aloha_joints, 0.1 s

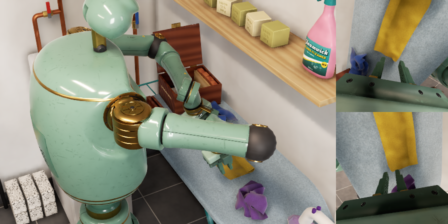R joints 95 40 -124 126 -152 70 -10, 392 -151 933, 32 9 -94, 95 1 32, 20. L joints 76 17 -96 112 88 -112 58, 399 26 959, 32 5 -94, -91 -24 -33, 38. Torso joints 403. Base. Camera -268 -1173 2016, 33 75 -58, 91 -41 -1
[1.330, 0.291, -1.680, 1.952, 1.530, -1.948, 1.011, 0.34, 1.652, 0.692, -2.161, 2.191, -2.651, 1.229, -0.169, 0.18, 0.403, 0.000, 0.000, 0.000]

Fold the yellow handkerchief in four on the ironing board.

[1.358, 0.251, -1.659, 1.869, 1.637, -1.957, 1.095, 0.38, 1.678, 0.706, -2.151, 2.206, -2.587, 1.230, -0.200, 0.18, 0.403, 0.000, 0.000, 0.000]
